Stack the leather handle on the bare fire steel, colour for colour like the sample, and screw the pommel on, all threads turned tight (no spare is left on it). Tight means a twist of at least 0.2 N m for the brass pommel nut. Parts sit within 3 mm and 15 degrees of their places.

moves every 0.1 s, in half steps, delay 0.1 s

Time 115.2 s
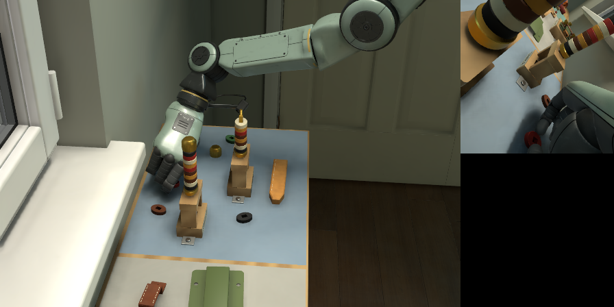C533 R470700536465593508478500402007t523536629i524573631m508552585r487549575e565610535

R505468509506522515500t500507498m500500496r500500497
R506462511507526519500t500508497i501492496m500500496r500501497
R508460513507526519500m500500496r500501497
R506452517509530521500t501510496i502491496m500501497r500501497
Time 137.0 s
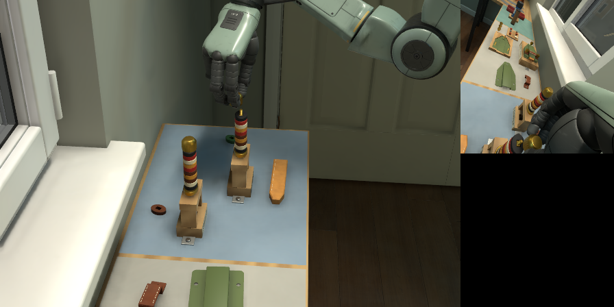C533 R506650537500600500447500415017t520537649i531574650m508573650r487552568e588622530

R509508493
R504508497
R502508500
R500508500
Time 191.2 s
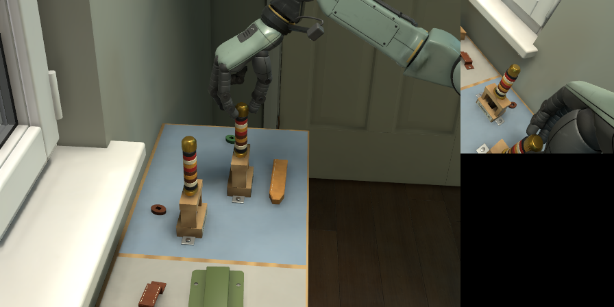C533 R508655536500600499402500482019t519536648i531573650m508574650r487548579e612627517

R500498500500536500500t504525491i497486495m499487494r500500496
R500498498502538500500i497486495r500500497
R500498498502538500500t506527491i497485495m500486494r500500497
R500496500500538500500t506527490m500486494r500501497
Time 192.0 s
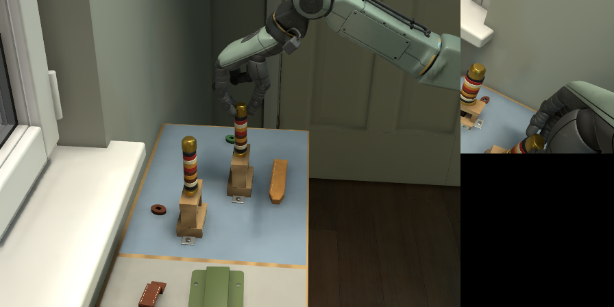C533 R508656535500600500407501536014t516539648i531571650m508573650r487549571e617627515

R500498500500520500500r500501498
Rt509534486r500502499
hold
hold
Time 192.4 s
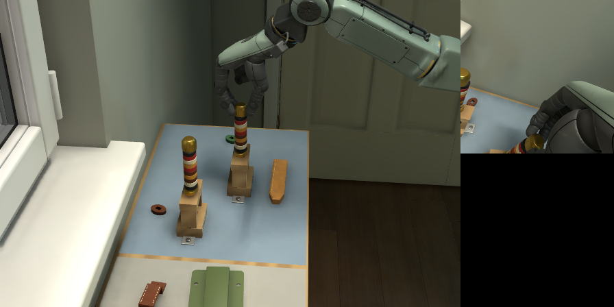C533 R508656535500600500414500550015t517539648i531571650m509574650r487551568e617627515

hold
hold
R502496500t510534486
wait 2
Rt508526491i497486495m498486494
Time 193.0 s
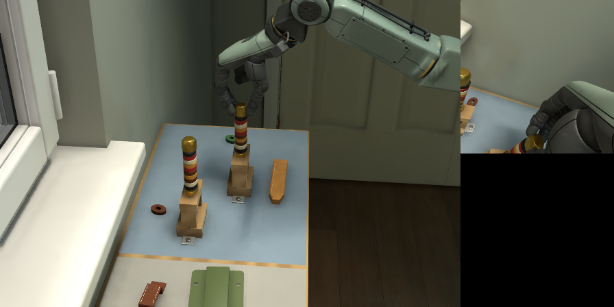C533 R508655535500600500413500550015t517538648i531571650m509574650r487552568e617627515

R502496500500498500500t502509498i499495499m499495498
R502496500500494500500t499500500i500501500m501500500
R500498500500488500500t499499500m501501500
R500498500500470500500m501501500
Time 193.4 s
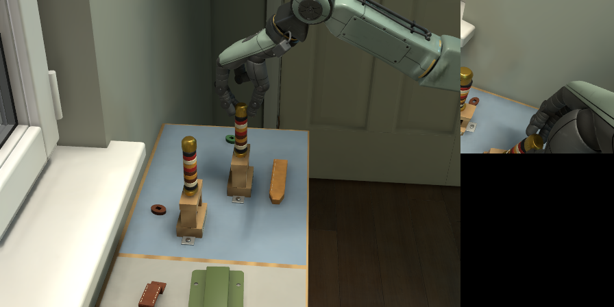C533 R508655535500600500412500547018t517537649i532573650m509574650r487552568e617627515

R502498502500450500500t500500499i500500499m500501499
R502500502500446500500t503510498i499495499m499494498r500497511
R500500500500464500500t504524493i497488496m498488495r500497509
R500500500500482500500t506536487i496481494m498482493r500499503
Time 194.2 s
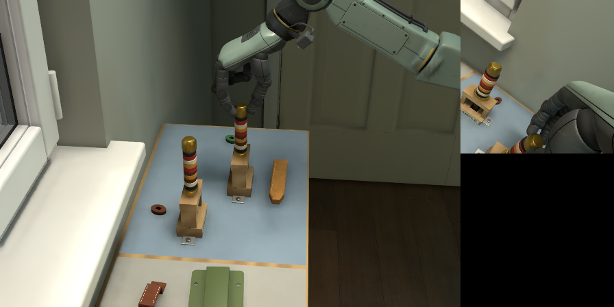C533 R508655535500600499401500512015t518539648i531573650m507573649r487549573e616627515

R500500500500508500500m500489495r500501497
R500498500500514500500t502526491i497485495r500501497
R500498500500524500500t502525491
R500498498500532500500r500501498
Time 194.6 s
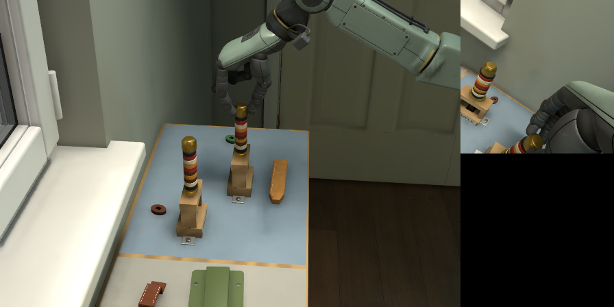C533 R508655536501600500402501520015t517539648i532573650m508573649r487551569e617627515

R500500498500536500500t504527490i497484494m500487494
R500500500500538500500t505529489i497484494m500486494
R500498500502538500500t506524492i497486495m500488495
R500498500502538500500t507525491
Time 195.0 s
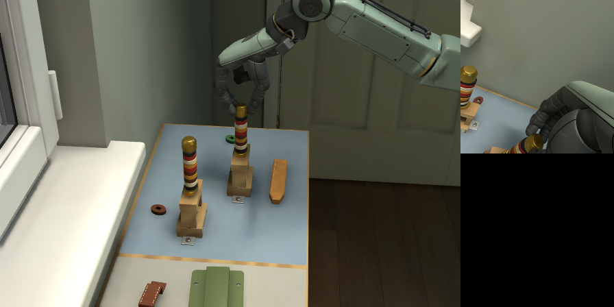C533 R508655535501600499411501546014t514539648i532572650m509574650r487552567e617627515

R500498498500538500500t507524492
R500498498500538500500t508524492
R500498500500536500500
R500498500500530500500
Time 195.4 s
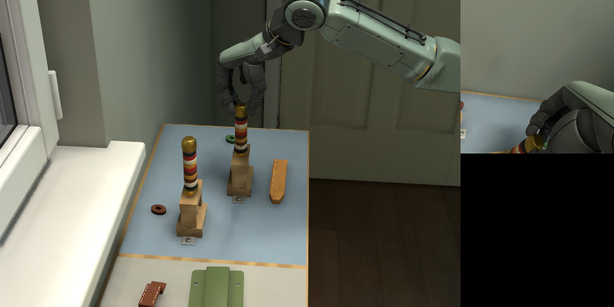C533 R508655535500600500428500570015t514539648i532572650m509575650r487552567e614627515

R500498500500516500500t509527490i497486494m498484493
Rt510531489i496484494m498482492
Rt511534486i496482493m498480491
Rt512534486
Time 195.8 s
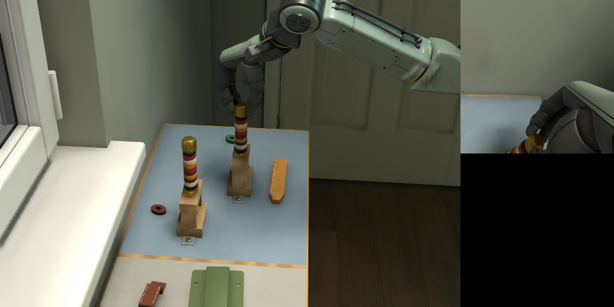C533 R508655535500600500436500577015t513540647i531572650m508575650r487552567e612627515

Rt508523492i497488495m499487494
R500498500500498500500t502505499i499497499m500497499
R500498500500492500500t500499500i500501500m500501500
R502498500500482500500t500499500
R502498502500472500500t500499500m500501500
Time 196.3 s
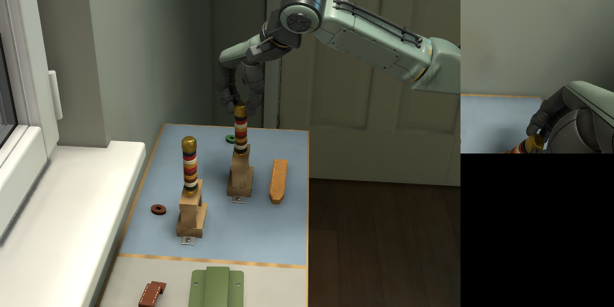C533 R508655535500600500433500575017t513538648i531573650m508575651r487552567e612627515

R500500500500456500500i500500499m500501500
R500500500500444500500t500497500i500503500m500504500
R502500502498440500500t503495500i499506499m500505499r500498504
R502500502498440500500t505495500i499506500m500503499r500499506
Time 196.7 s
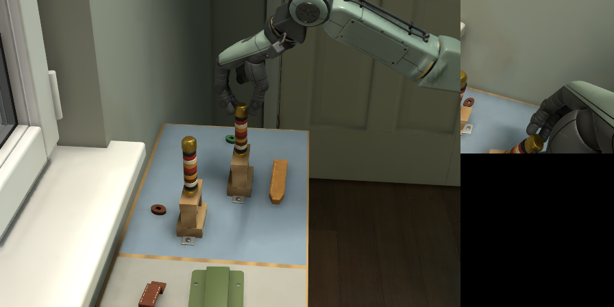C533 R508655535501600500413500550021t513536648i532575650m508578651r487552567e616627515

R500500502500438500500t505497500i499503500r500499508
R500500502500438500500t503500501r500499507
R500500502498440500500t502500501r500499506
R500500502498450502500m500499500r500499504
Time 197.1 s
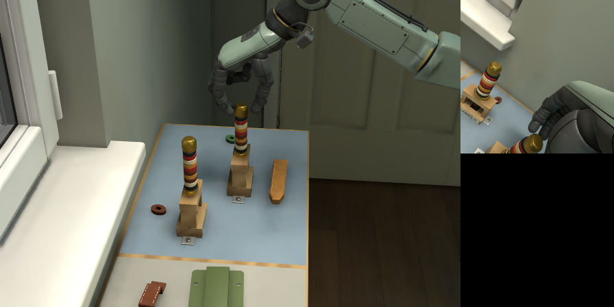C533 R508655535501600500400501505030t518532648i530580650m508581650r487550576e615627515

R500500500500464500500t501500500
R500500500500480500500
R500500500
hold
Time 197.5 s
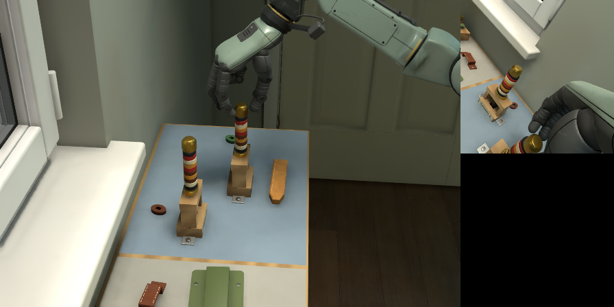C533 R508655536500600500403500476029t519532649i530580650m508580650r487549580e611627517

hold
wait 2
R500502500
hold
hold
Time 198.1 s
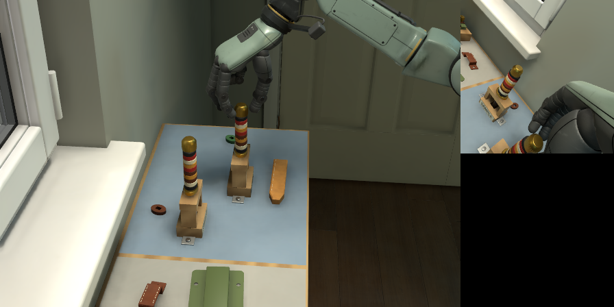C533 R508655536500600499403500476029t519532649i530580650m508580650r487549580e611627517

hold
R498500500t500503500i500498500m500498500
Rt500505500i500496500m500495500
hold
Rt500504500i500496500m500495500
R500500500500502500500t500499500i500496500m500495500
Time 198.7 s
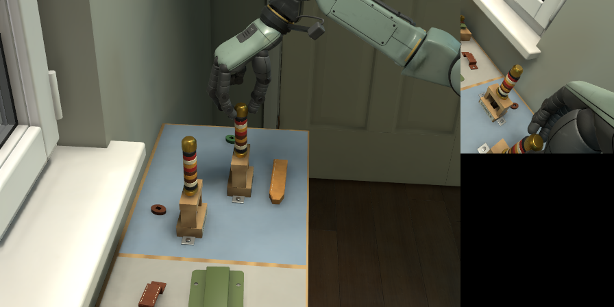C533 R508655536500600500403500476022t519536649i530577650m508576650r487549580e611627517

R500500500500504500500t500499500i500496500m501500500
R500500500500506500500t500501500i500501500m500499500
R500500500500512500500t502516496i499496498m500494497r500500498
R500500500500522500500t503529490i498489496m499487494r500500496
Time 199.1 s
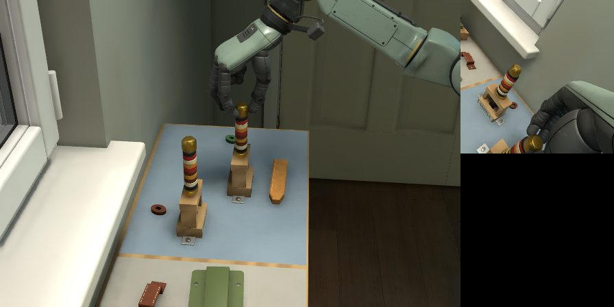C533 R508655536500600499402500479021t519534649i531574650m508574650r487549580e611627517

R502500500500532500500i498488496
R500498498502536500500i498487496m499488495r500500496
R500496498502538500500t504524492r500500497
R500496500500538500500r500500497
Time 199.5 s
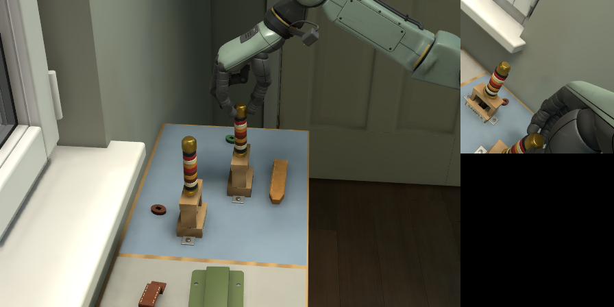C533 R508656536500600500400500501015t518539648i530574649m508573649r487549575e615627516

R500498500500538500500r500501497
R500498500502538500500
R500496500502538500500t506524492r500501497
R500498498500536500500
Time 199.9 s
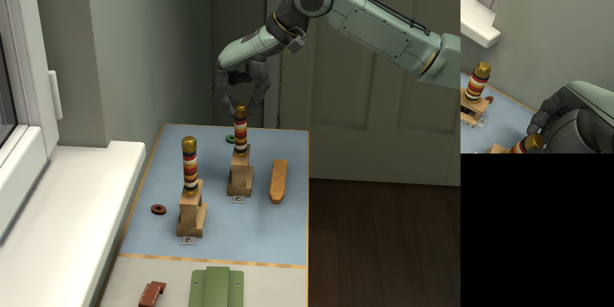C533 R508656536500600500404500530015t517539648i531573649m507573650r487550571e617627515

R500498498500532500500m500487494r500501497
R500496500500520500500
Rt507526491i498487496m500486494r500501498
Rt508529489i498486495m500484493
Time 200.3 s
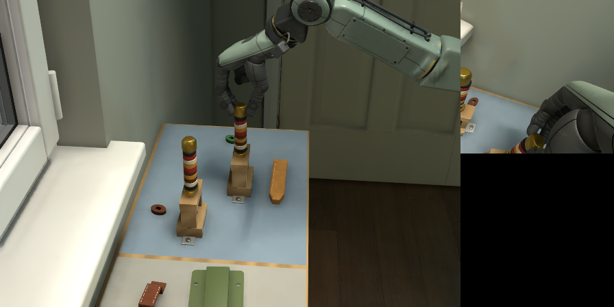C533 R508656535500600500413500550015t517539648i531573649m507573650r487551568e617627515

Rt508533486i497484494m499483491
Rt508535485i497483493m499482491r500501500
hold
Rt509534486
R500494498
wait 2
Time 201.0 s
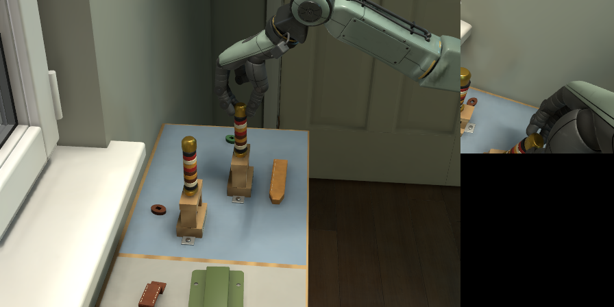C533 R508656535500600500414500550014t518539648i532572649m508573650r487552567e617627515

Rt507527490i497488495m499486493
R500494500500498498500t502509498i499496499m500495498
R500494500500494498500t500499500i500501500m500501500
R500496500500488500500
R502498502500468500500m500501500
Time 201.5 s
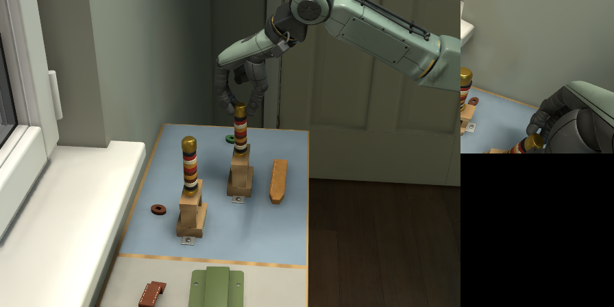C533 R508655535501600500412500548017t517538648i532574650m507574650r487552567e616627515

R502498502500448500500t500500499i500500499m500501500
R502500502500446500500t503511498i498496499m500495498r500496511
R500500502498464500500t504525492i497490497m500488495r500497509
R500500500498484500500t505537486i497483495m500482492r500499503
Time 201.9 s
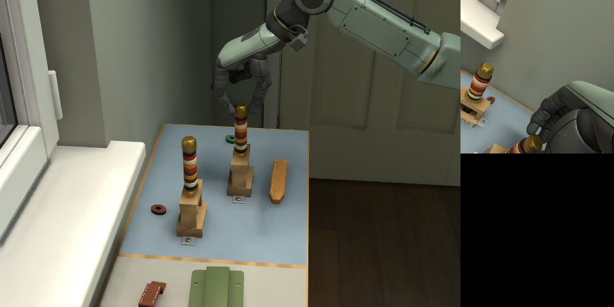C533 R508655535500600500402500518019t518537648i532575649m507575650r487551570e616627515

Rt504535486i497482494r500500497
Rt502527490i498486495m499487494r500500497
R500502500500504500500t502528489i497486495m499486494r500501497
R500502500500506500500t502532487i497484494m499484493r500501497
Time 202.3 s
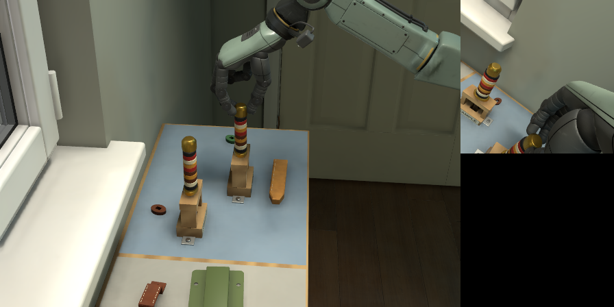C533 R508655535500600500401500511015t519539648i531574650m508574650r487549573e616627515

R500502498500508500500t503535485i497482494m500483492r500501497
R500502498500514500500t503533486i497483494r500501497
R500500500500524500500
R500502500500534500500t504535485r500501498
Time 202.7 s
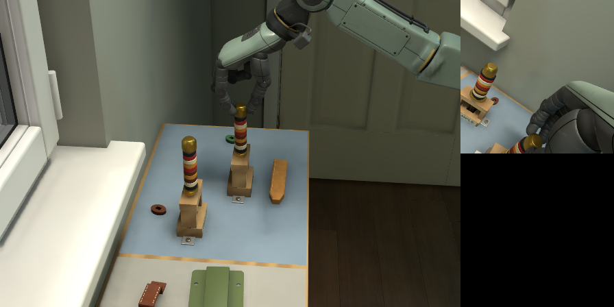C533 R508655535500600500402500518015t518540648i532574650m508574650r487550569e617627515

R498502498500538500500
R500502498502538498500m498482491
R500502500502538498500
R500500500500538500500
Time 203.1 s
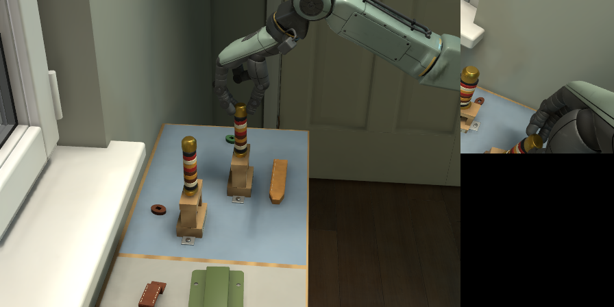C533 R508655535500600500410500544015t514540648i532572649m508575650r487551567e617627515

R500500500500538500500
R500500500500536500500t512534486m500480491
R498500500500536500500
R500500500502530498500t516533486i496487495
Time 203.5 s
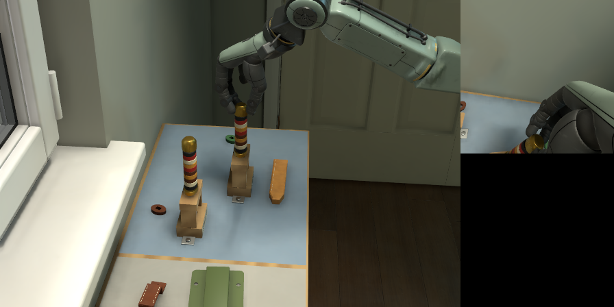C533 R508655535500600500426500567013t510541647i532570649m507575650r487551567e614627515

R500498500502516498500t515532487i496488495
Rt516532487
Rt516534486i497487495
Rt517534486
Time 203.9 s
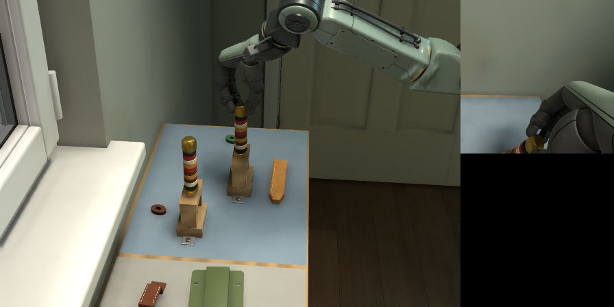C533 R507655535500600500436500577013t511541647i531571649m507575650r487551567e611627515

Rm499480490
hold
R500502502t518534485i496486494
hold
hold
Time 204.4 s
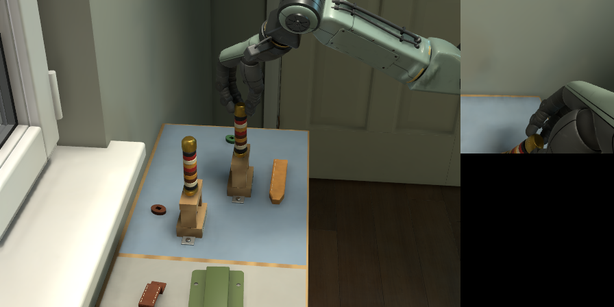C533 R508655535500600500436500576012t512541647i532571649m506574649r487551567e611627515

R500502502500498500500t511521493i497491497m501488495
R500500502500492500500t502503499i499498499m500498499
R500500502500486500500t500499500i499500500m500501500
R500502502500476498500i500501500
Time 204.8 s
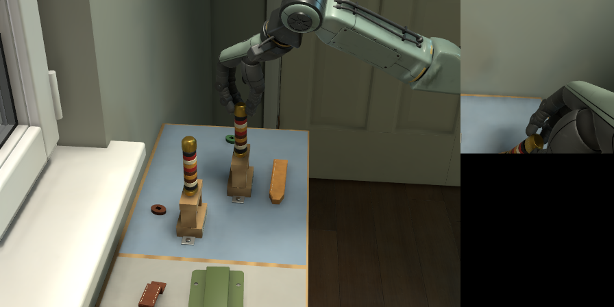C533 R508655535500600500432500573015t512540647i533572649m506575650r487551567e612627515

R500502500498460500500t500500499m500501500
R500500500498446500500t500500499i500501500m500501500
R502500502500440500500t500497500i500503500m500504500
R500498502500440502500t504494501i499507500m501506500r500498505
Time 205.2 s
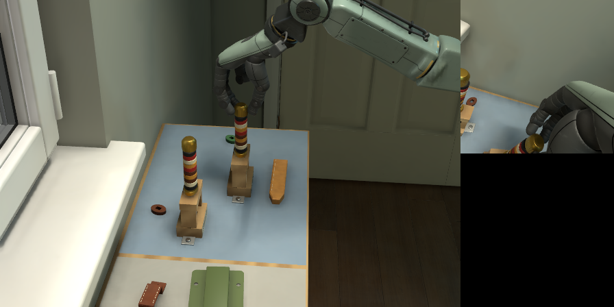C533 R508655535501600500411501547019t511537647i533574649m506577650r487551567e616627515

R500500500498440502500t507493501m501504500r500499506
R500500500500438500500t506496501i499503501m502501500r500499506
R500500502500438500500t504500501i499502501m501500500r500499509
R500500502498448500500t502505501i499498501m501497500
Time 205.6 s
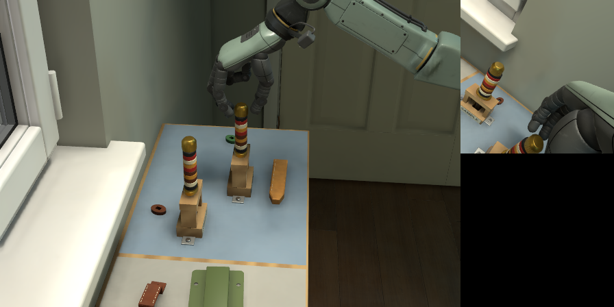C533 R508655535500600500400500501031t518531648i532580650m508581650r487550574e616627515

R500500502500460500500i499495500m500495500r500499505
R500500500500476500500t501505500i500494500
R500500500t500505500i500494500m500495500
R500500500500502500500t500502500i500494500m500495500
